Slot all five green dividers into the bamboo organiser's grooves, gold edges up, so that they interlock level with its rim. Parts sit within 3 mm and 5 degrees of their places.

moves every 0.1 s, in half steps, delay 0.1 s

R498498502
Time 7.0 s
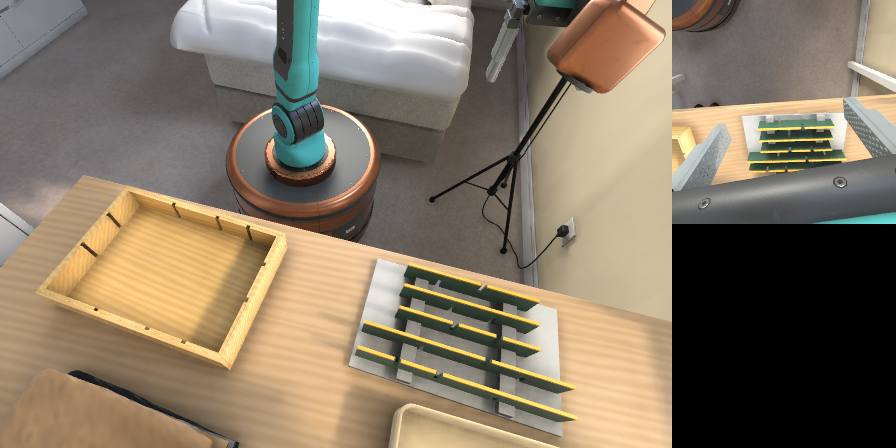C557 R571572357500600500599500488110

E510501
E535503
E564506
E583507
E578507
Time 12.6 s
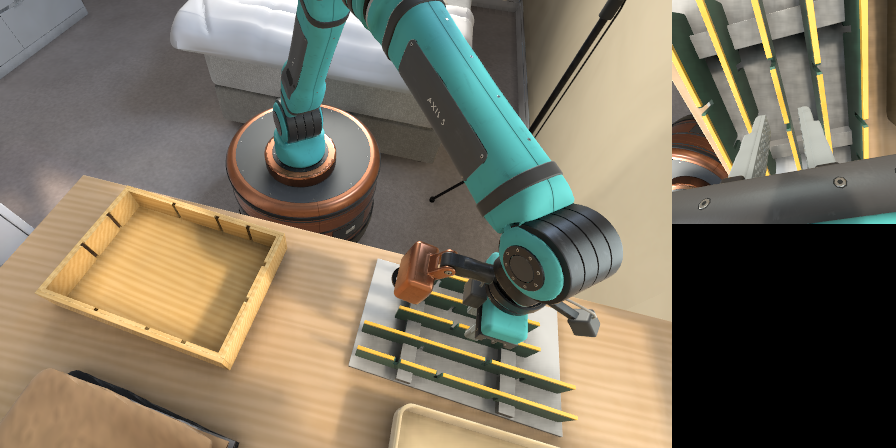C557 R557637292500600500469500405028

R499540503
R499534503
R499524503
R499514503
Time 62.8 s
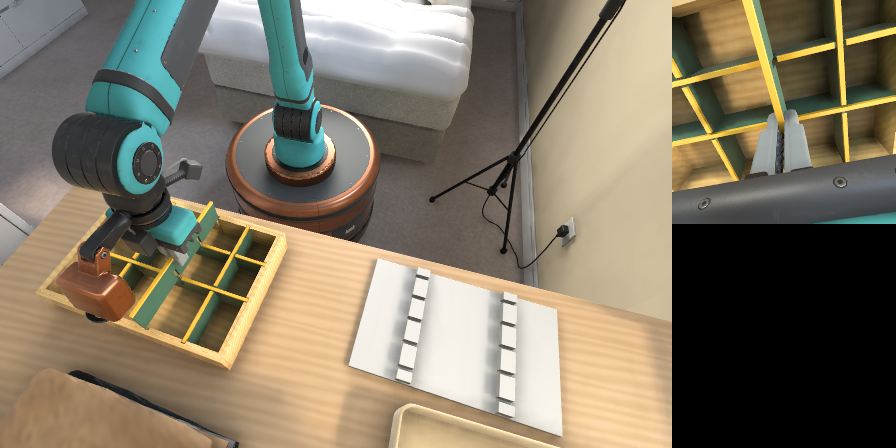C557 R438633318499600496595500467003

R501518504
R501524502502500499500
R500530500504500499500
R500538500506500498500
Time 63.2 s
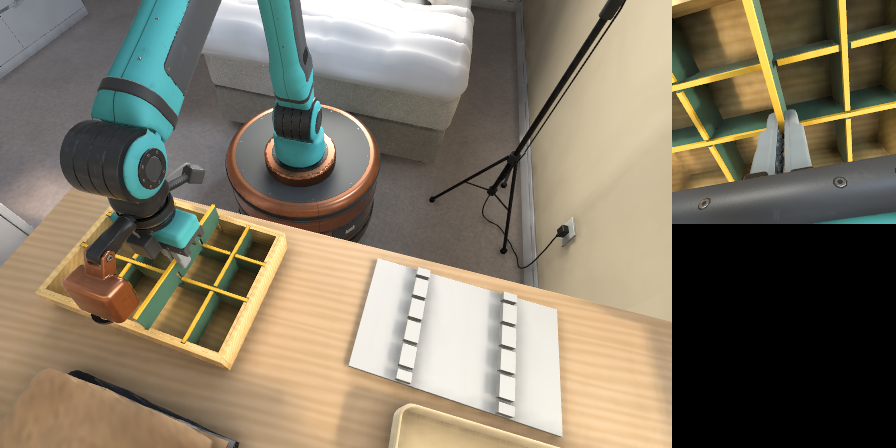C557 R438636318499600496594500467003

R500542500506500498500
R500540500506500498500
R500534500
R501526502
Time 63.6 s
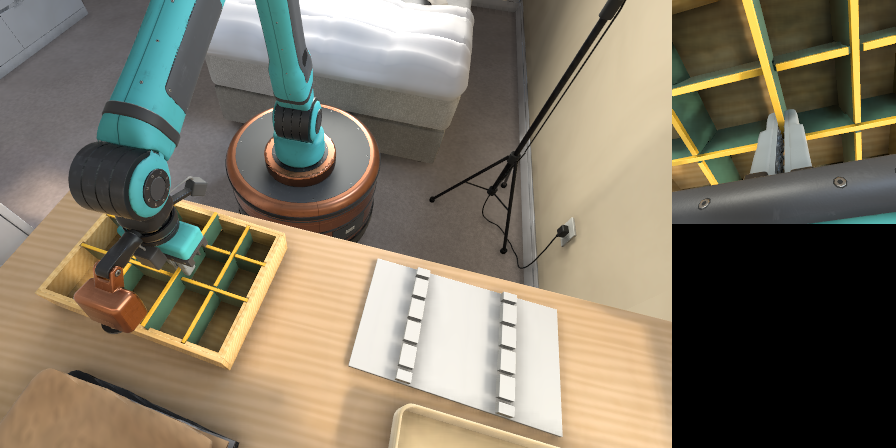C557 R438643318500600499594500467003

R501518502
R501510502
hold
hold
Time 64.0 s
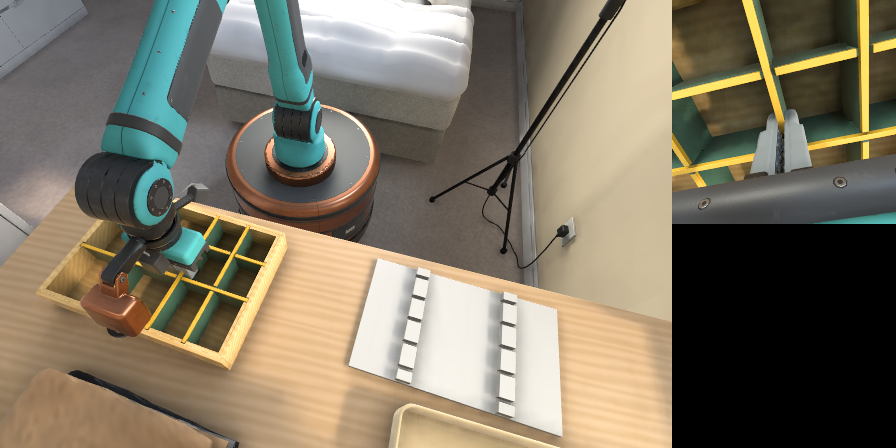C557 R438645318500600500594500467003

hold
hold
R501500502500500500525
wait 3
R501486502
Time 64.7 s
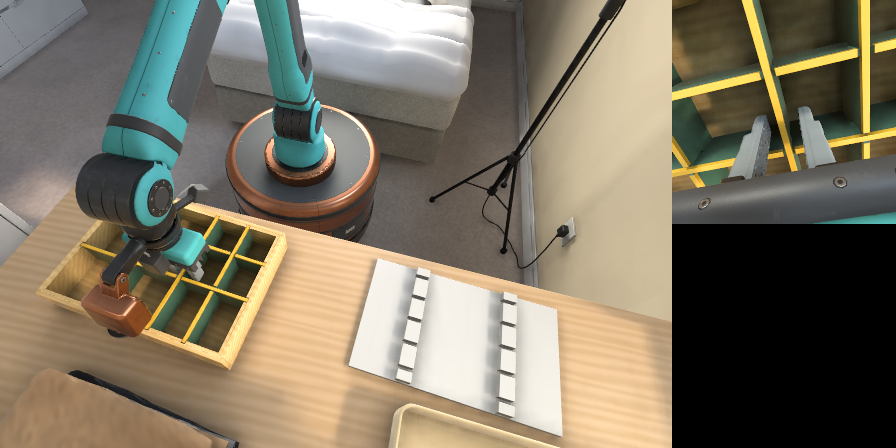C557 R438645318500600500594500467028

R501466502
R501436502
R501406502
R501382502500500500540
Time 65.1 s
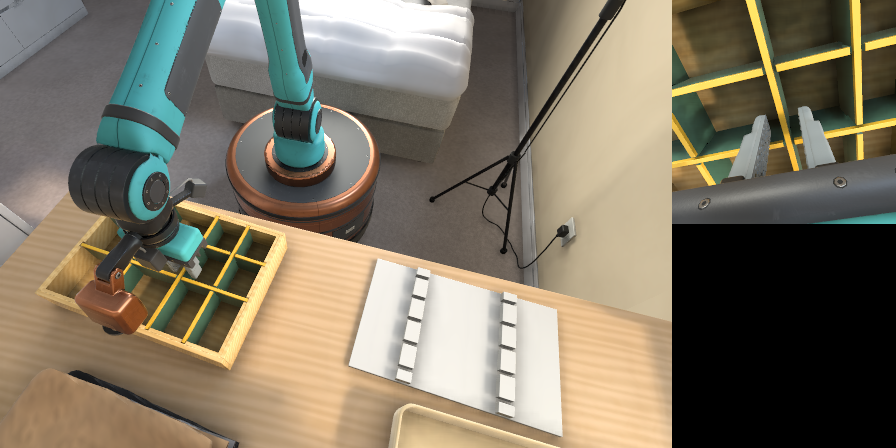C557 R438639318500600500594500467028

R501366502500500500540
R501368502500500500540
R501382502500500500527
R501412502
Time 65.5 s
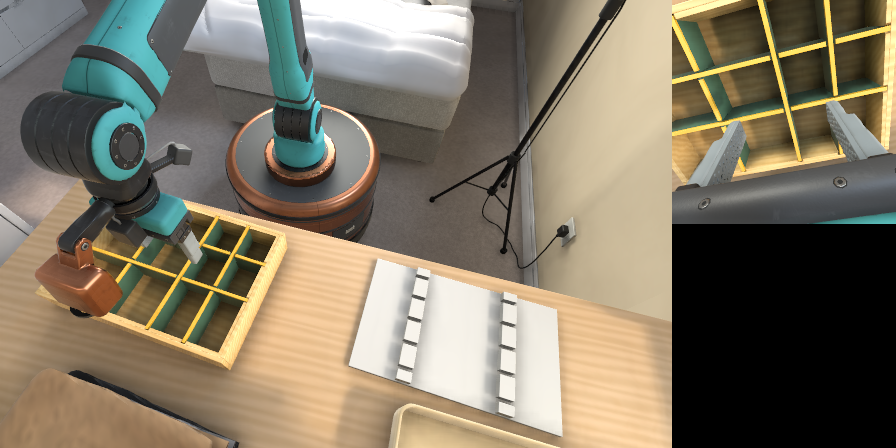C557 R438620318500600499594500467087

R501446502
R501472502
hold
hold
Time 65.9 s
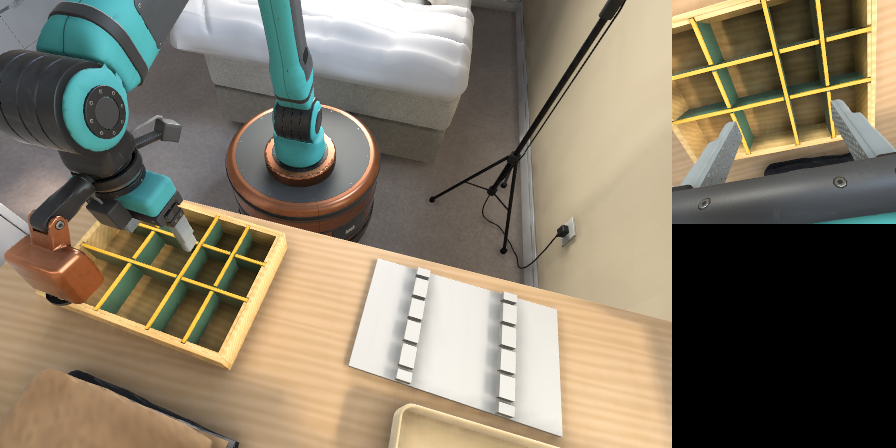C557 R438613318500600500594500467087

hold
hold
hold
hold
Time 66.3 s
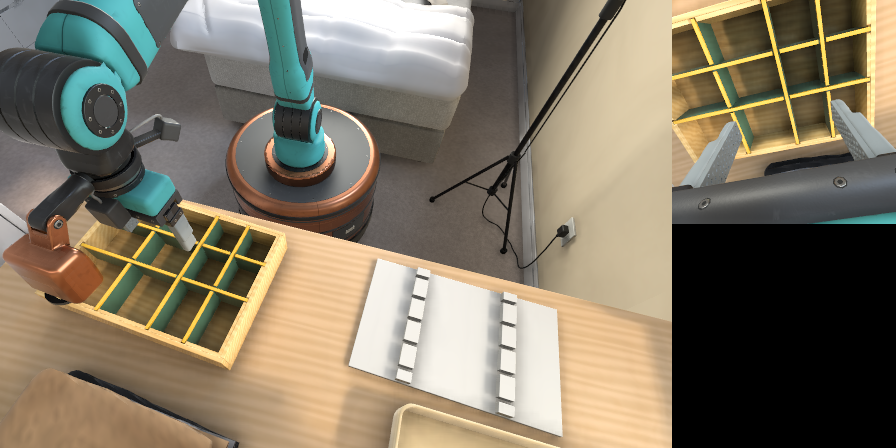C557 R438613318500600500594500467087

hold
hold
hold
hold
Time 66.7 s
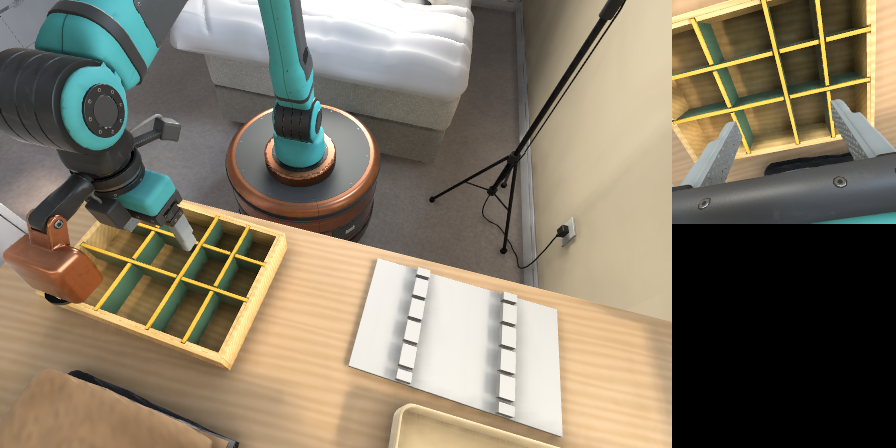C557 R438613318500600500594500467087

done
